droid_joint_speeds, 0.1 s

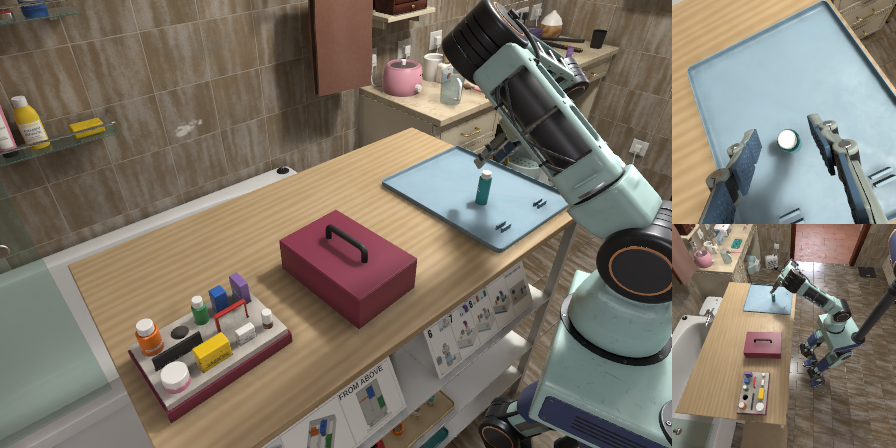R joints 8 53 -75 115 -86 -63 -95, 352 -462 144, 45 -27 -85, -52 -85 -1, 58. Torso joints 382. Base. Camera 126 610 706, 44 -67 -60, -85 -53 -3

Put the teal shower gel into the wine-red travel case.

[0.04, 0.06, 0.11, 0.03, 0.12, 0.05, -0.09, 0.58, 0.000, 0.000, 0.000, 0.00]
